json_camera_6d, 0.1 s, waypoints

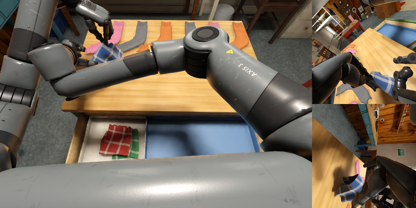R -253 -173 547, 42 -18 89, -82 -50 28, 96, tips 17 -11 123, 29 105 124, 6 105 125, -13 40 66. L -197 -250 561, 0 44 90, -100 2 -1, 0, tips 16 -35 124, 24 -50 125, 6 -48 125, -14 -43 56. Base. Head -3 63. Camera 661, 0 -45 -89
{"right": {"position": [-0.253, -0.173, 0.547], "rotation": [-0.395, 0.849, 0.352, -0.819, -0.498, 0.284], "gripper": 0.096, "thumb": [0.017, -0.011, 0.123], "index": [0.029, 0.105, 0.124], "middle": [0.006, 0.105, 0.125], "ring": [-0.013, 0.040, 0.066]}, "left": {"position": [-0.197, -0.250, 0.561], "rotation": [0.023, 0.896, -0.444, -1.000, 0.019, -0.014], "gripper": 0.000, "thumb": [0.016, -0.035, 0.124], "index": [0.024, -0.050, 0.125], "middle": [0.006, -0.048, 0.125], "ring": [-0.014, -0.043, 0.056]}, "base": [0.000, 0.000, 0.000], "head": [-0.059, 1.098]}

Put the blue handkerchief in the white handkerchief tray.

{"right": {"position": [-0.256, -0.175, 0.550], "rotation": [-0.413, 0.819, 0.399, -0.793, -0.539, 0.284], "gripper": 0.096, "thumb": [0.017, -0.011, 0.123], "index": [0.028, 0.105, 0.124], "middle": [0.006, 0.105, 0.125], "ring": [-0.013, 0.040, 0.066]}, "left": {"position": [-0.197, -0.250, 0.561], "rotation": [0.029, 0.897, -0.441, -1.000, 0.024, -0.015], "gripper": 0.000, "thumb": [0.020, -0.063, 0.114], "index": [0.023, -0.036, 0.119], "middle": [0.006, -0.036, 0.118], "ring": [-0.013, -0.042, 0.057]}, "base": [0.001, 0.000, 0.000], "head": [-0.059, 1.087]}
